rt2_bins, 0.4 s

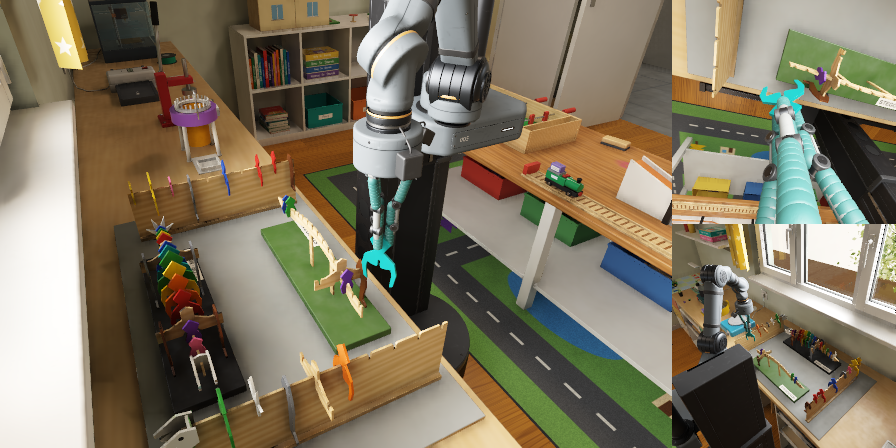R 377 -372 264, 1 0 -100, -52 -85 0, 8. Base. Camera 898 -714 710, -74 37 -56, 44 90 0

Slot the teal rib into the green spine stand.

0 39 120 128 129 128 226 254 128 128 128
